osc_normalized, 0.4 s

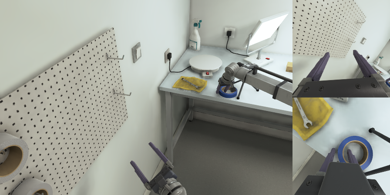R 720 -517 900, 25 -35 -90, -81 -59 0, 40. L 769 314 1132, 90 -43 7, -41 -77 50, 80. Camera 438 744 1765, 46 -67 -58, -85 -52 -7

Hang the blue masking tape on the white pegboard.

[0.001, 0.001, -0.005, 0.008, 0.007, -0.001, 0.11, 0.000, 0.000, 0.000, 0.000, 0.000, 0.000, -0.99]
